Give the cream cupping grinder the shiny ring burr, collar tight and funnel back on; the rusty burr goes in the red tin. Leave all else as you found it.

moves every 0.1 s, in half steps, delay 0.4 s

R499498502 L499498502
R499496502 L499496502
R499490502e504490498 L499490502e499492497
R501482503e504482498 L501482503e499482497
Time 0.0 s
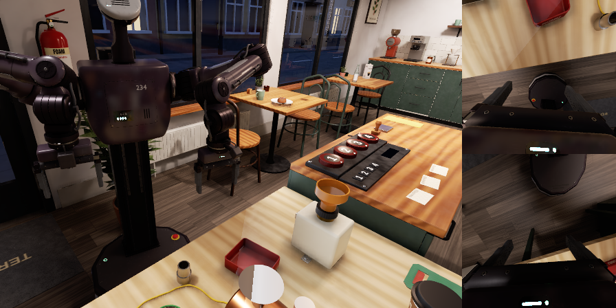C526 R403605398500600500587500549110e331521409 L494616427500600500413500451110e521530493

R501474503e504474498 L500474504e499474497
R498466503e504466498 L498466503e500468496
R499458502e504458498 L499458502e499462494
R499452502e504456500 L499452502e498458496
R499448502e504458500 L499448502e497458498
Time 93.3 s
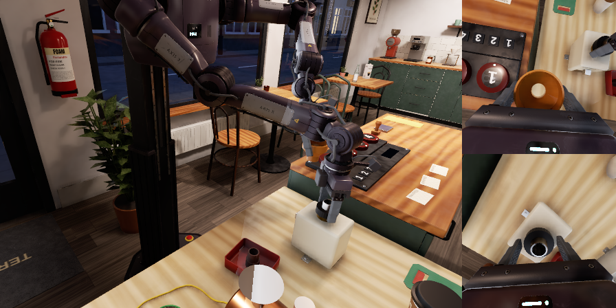C526 R570616400500600500498500400079e489539430 L577598459529592474434500425084e564493540

R487460494500498500500
R475440492500492500500
R455436486500486500500 L496496491
R430446476500480500500 L495494478
R411462469500476500500 L492494453
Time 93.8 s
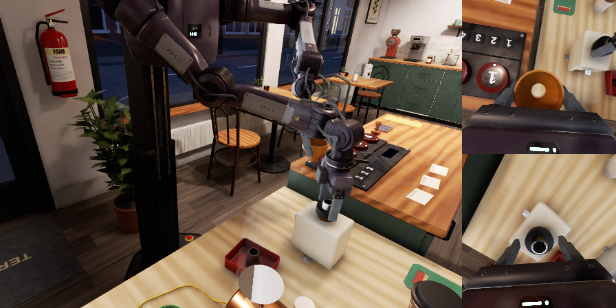C526 R570612400500600500498500400080e489540431 L577598459529592474434500425084e564493540

R401476467502474501500 L491492424
R400488464502474501500 L489490404e489510407
R402496465501472503500 L489488395e484508401
R402500465499472502500e423530495 L490488393e475512400
R402504468500474500500 L490490393e465514396
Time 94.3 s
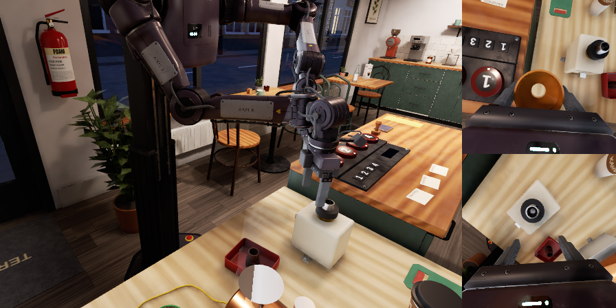C526 R554599395501600499515499401080e474552424 L576597452529592474434500425084e564494536

R407506471500478500500 L489490395e457516398
R414508473499482502500 L489492395e448520402
R431508479501486503500 L490498402e438522406
R455506486501492503500 L494502414
R475504494500496500500 L496508441
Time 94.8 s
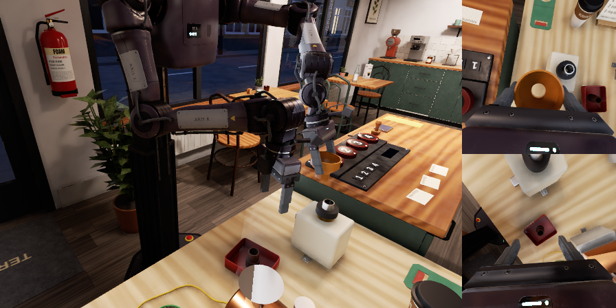C526 R527598386501600500540500408080e450561421 L574595422529592475434500425084e558496509

R490500501 L500514474
L502512497
hold
L500500507
hold
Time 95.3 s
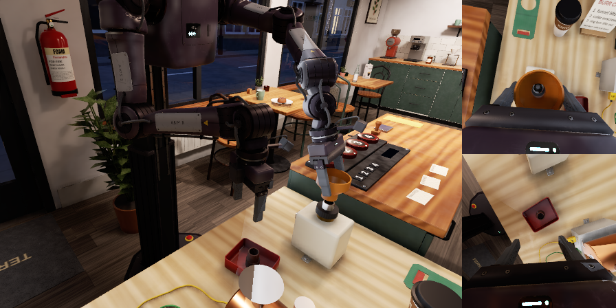C526 R513601380501600500548500412080e438563424 L571596399529592475434500425084e543502486

hold
hold
hold
hold
hold
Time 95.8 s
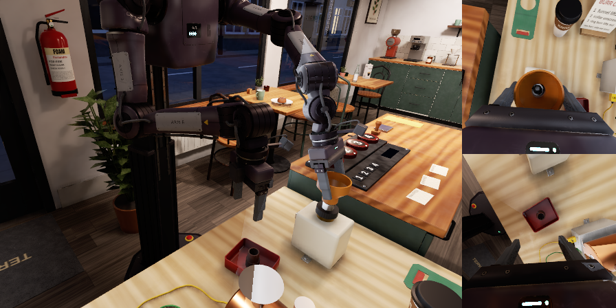C526 R514600381500600500548500412080e438563424 L572598398529592474434500425084e541504485

R504498505 L500496507
R506500506 L502496508
hold
hold
hold
